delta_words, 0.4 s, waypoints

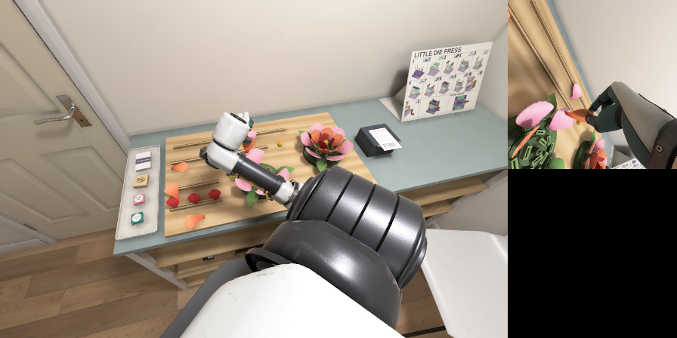R -21 520 524, 45 86 26, -41 -7 91, 0, tips 15 40 124, 17 52 125, 6 45 64, -10 43 56, -22 42 51. Base. Head -53 53. Camera 691, 0 80 60, 100 0 0

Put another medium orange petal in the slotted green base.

R left 3 down 9 near 25 tipnear 6 ccw 22 tipright 17t501507498i501494498m500500500r500500500l501499501 B500500500
